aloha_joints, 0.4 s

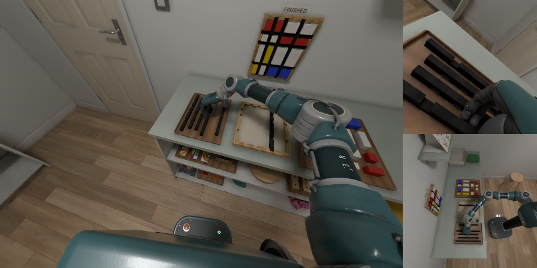R joints 81 20 -95 60 114 -52 -51, 639 31 26, 1 -1 -100, 17 98 -1, 18, tips 15 30 124, 24 63 126, 6 62 124, -10 41 66, -21 39 60. Torso joints 644. Base. Camera 126 6 555, 58 7 -81, 12 -99 0
[1.407, 0.347, -1.658, 1.051, 1.990, -0.904, -0.894, 0.18, 0.015, 0.030, 0.124, 0.024, 0.063, 0.126, 0.006, 0.062, 0.124, -0.010, 0.041, 0.066, -0.021, 0.039, 0.060, 0.644, 0.000, 0.000, 0.000]

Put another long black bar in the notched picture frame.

[1.403, 0.344, -1.659, 1.045, 1.989, -0.906, -0.899, 0.16, 0.015, 0.032, 0.124, 0.024, 0.059, 0.126, 0.006, 0.062, 0.126, -0.010, 0.041, 0.066, -0.021, 0.039, 0.059, 0.643, 0.000, 0.000, 0.000]
